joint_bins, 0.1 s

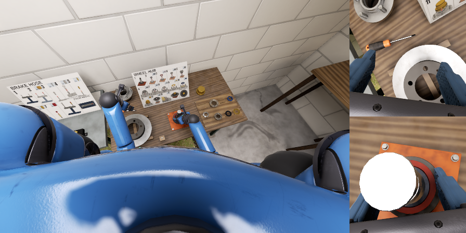R joints -25 -6 92 13 -52 158, 457 2 53, 43 39 -81, 67 -75 -1, 78. L joints 22 -6 132 0 -100 138, 427 353 247, 40 15 -91, -29 -91 -28, 94. Torso joints 803. Base. Camera 88 5 897, 40 3 -92, 8 -100 0

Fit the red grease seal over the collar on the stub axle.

128 128 128 128 128 128 247 128 128 128 128 128 128 255 128 128 128 128
